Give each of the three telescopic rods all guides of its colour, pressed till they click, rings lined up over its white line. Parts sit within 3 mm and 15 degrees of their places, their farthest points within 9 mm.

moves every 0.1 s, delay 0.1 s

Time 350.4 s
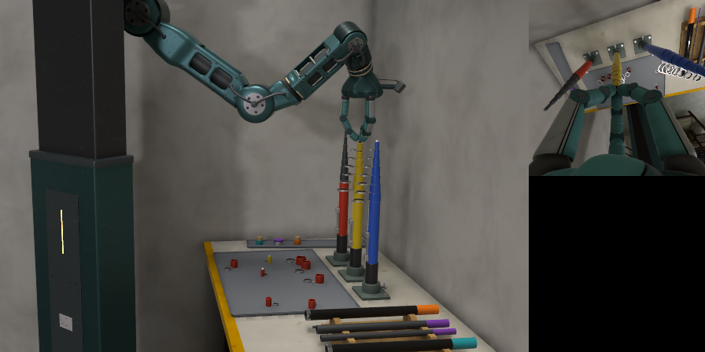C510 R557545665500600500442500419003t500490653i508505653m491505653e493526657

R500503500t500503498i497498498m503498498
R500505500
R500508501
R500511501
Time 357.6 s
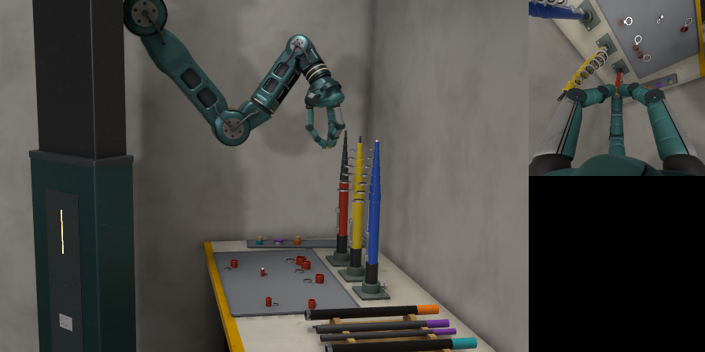C510 R540547672512599504436505577005t500489651i509505651m490506651e476542675

R539469484497483507500
R534486486498486507500
R522500492499491504500
R509508497499496501500
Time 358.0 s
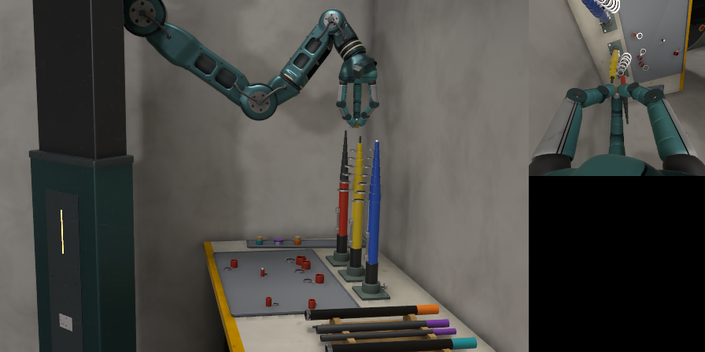C510 R556536665501600501420500560005t500489651i509505651m490506651e493526672

R501509500
R499505501500500500500
R500502501
hold
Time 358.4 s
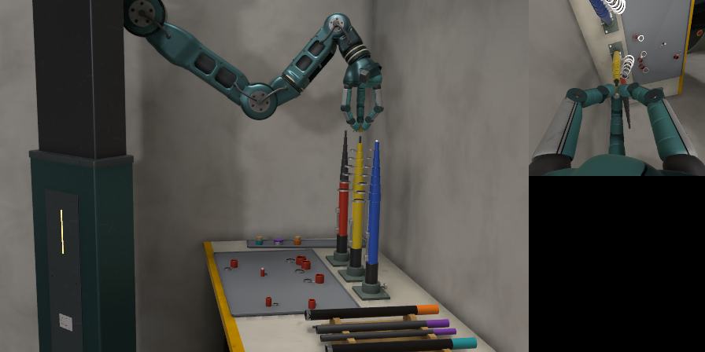C510 R557539665500600500418500558005t500489651i509505651m490506651e494525671

hold
hold
R499502500
R499503500
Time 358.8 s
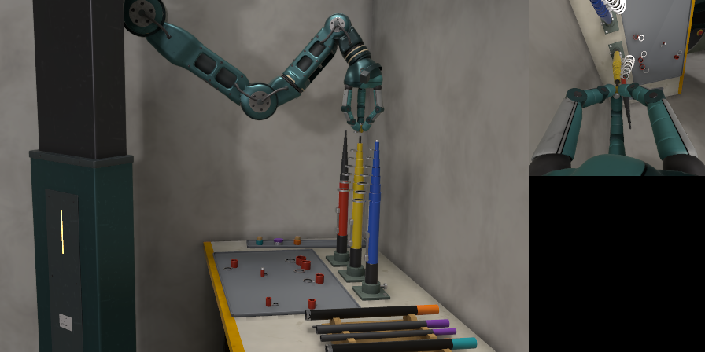C510 R557539665500600500419500558005t500489651i509505651m490506651e494525671

R499504500
R500505500
R500505500
R500505500
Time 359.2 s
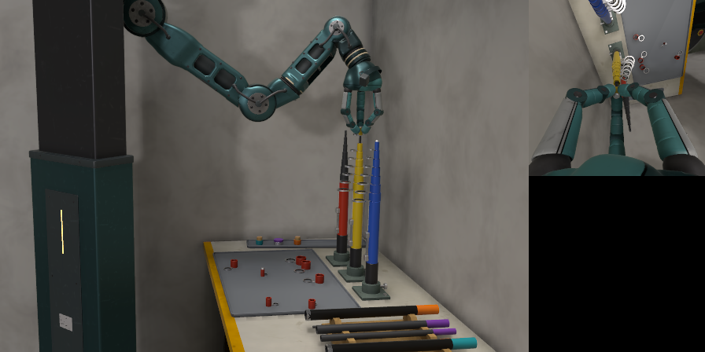C510 R557541665500600500419500558005t500489651i509505651m490506651e493526671

R500504500
hold
R500501500
hold
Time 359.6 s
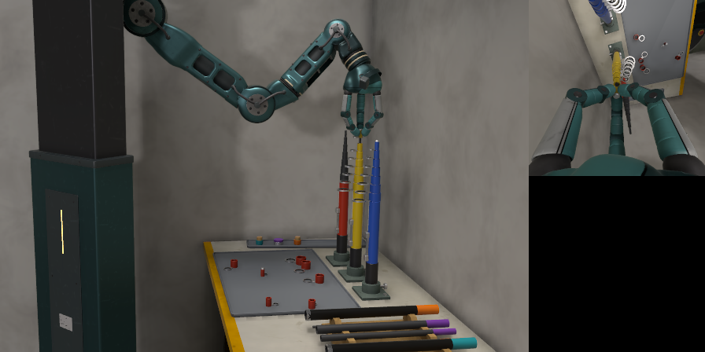C510 R557542665500600500419500558005t500489651i509505651m490506651e492527671

hold
hold
R500501500t500505497i493496496m506496497
R500503500t500504498i495497497m504497498
R500505500t500503499i496498498m503498499
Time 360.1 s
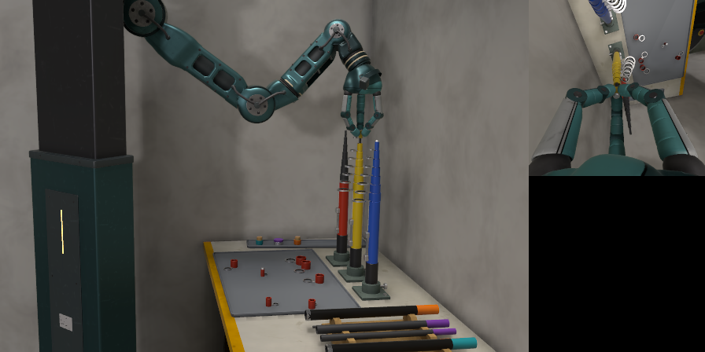C510 R557543665500600500419500558005t500489651i509505651m490506651e492527671

R500506500t500502499i498498499m502498499
R500505500t500501500i499499500m501499500
R500503500t500500499i500500499m500500499
Rt500499500i501500500m499500500
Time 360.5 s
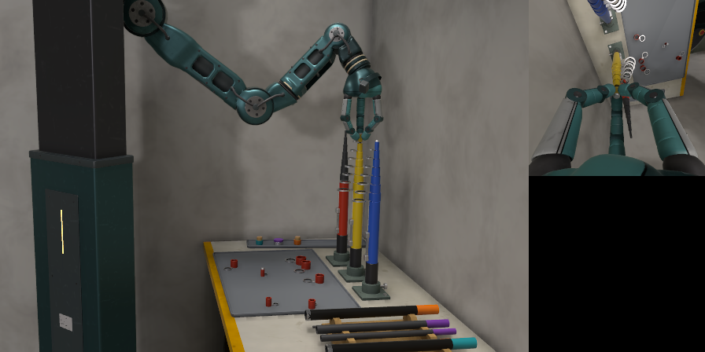C510 R557545665500600500419500558007t500488652i510506652m490506652e491528671

R500498500t500498499i501501499m498501499
R500492500t500497500i502501500m498501500
R500486500
R500488500i503502500m498501500
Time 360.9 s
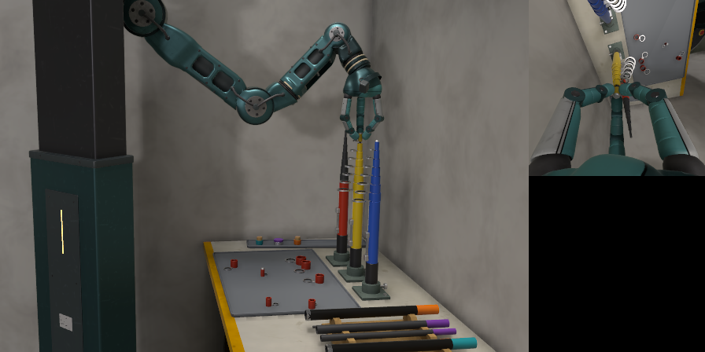C510 R557544665500600500419500558010t500486651i511506651m488507651e492528671

R500493500t500501501i499499501m501500501
R500497500t500503501i497498501m502499501
R500497500i497498501
Rt500504500i496497500m504498500
